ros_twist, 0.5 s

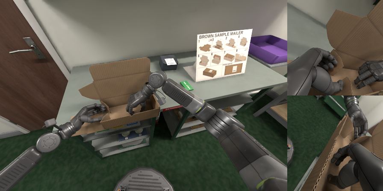R 419 60 858, 0 0 -100, -33 95 0, 30, tips 15 25 125, 24 69 126, 6 70 125, -10 40 66, -22 39 59. L 381 227 896, 31 -91 -27, -95 -33 0, 43, tips 15 -21 124, 21 -81 125, 4 -76 125, -12 -82 122, -28 -89 109. Base. Head 3 45. Camera 99 7 1359, 66 4 -75, 6 -100 0

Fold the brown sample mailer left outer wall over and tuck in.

right_twist: {linear: {x: 0.000, y: 0.000, z: 0.000}, angular: {x: 0.00, y: 0.00, z: 0.00}}
right_gripper: {position: 0.031}
right_thumb: {thumb_x: 0.000, thumb_y: 0.000, thumb_z: 0.000}
right_index: {index_x: 0.000, index_y: 0.000, index_z: 0.000}
right_middle: {middle_x: 0.000, middle_y: 0.000, middle_z: 0.000}
right_ring: {ring_x: 0.000, ring_y: 0.000, ring_z: 0.000}
right_little: {little_x: 0.000, little_y: 0.000, little_z: 0.000}
left_twist: {linear: {x: 0.011, y: -0.035, z: -0.006}, angular: {x: 0.00, y: 0.00, z: 0.00}}
left_gripper: {position: 0.087}
left_thumb: {thumb_x: 0.000, thumb_y: 0.049, thumb_z: -0.001}
left_index: {index_x: 0.000, index_y: -0.030, index_z: 0.000}
left_middle: {middle_x: 0.000, middle_y: -0.040, middle_z: 0.001}
left_ring: {ring_x: 0.000, ring_y: -0.030, ring_z: 0.000}
left_little: {little_x: 0.000, little_y: -0.017, little_z: -0.007}
cmd_vel: {linear: {x: 0.000, y: 0.000}, angular: {z: 0.000}}
head: {pan: 0.00, tilt: 0.00}
